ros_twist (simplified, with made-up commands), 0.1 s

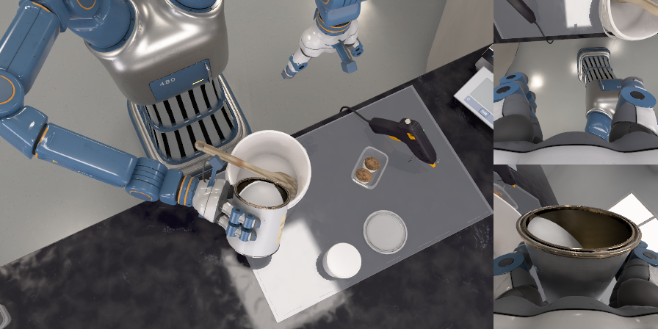R 655 -5 229, 65 76 -6, 55 -41 73, 101, tips 0 -62 117, 14 62 118, -16 62 118. L 457 242 321, 0 0 -100, 0 -100 0, 115, tips 0 72 116, 15 -71 117, -15 -71 117. Camera 801 -82 1098, -26 12 -96, 43 90 0

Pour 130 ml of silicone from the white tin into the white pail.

right_twist: {linear: {x: -0.004, y: 0.003, z: 0.011}, angular: {x: -0.23, y: -0.29, z: 0.00}}
right_gripper: {position: 0.087}
right_thumb: {thumb_x: 0.000, thumb_y: 0.000, thumb_z: 0.000}
right_index: {index_x: 0.000, index_y: 0.000, index_z: 0.000}
right_middle: {middle_x: 0.000, middle_y: 0.000, middle_z: 0.000}
left_twist: {linear: {x: 0.000, y: 0.000, z: 0.000}, angular: {x: 0.00, y: 0.00, z: 0.00}}
left_gripper: {position: 0.115}
left_thumb: {thumb_x: 0.000, thumb_y: 0.000, thumb_z: 0.000}
left_index: {index_x: 0.000, index_y: 0.000, index_z: 0.000}
left_middle: {middle_x: 0.000, middle_y: 0.000, middle_z: 0.000}
